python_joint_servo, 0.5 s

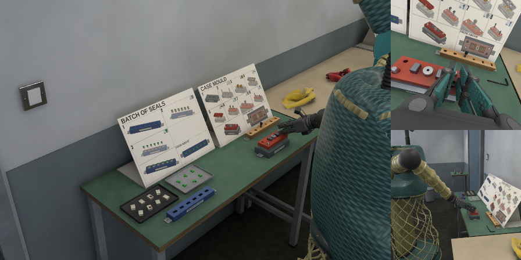R joints 108 50 34 129 -8 48 116, 691 -187 90, 79 29 -54, 35 -94 0, 11. Torso joints 706. Base. Camera -655 904 1058, 78 -37 -50, -43 -90 0
arm.servo_j([1.882, 0.864, 0.590, 2.245, -0.143, 0.837, 2.030])
arm.gripper.move(0.011)
torso.move(0.706)
base.move(0.000, 0.000, 0.000)

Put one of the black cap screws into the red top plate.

arm.servo_j([1.884, 0.863, 0.590, 2.245, -0.140, 0.837, 2.030])
arm.gripper.move(0.024)
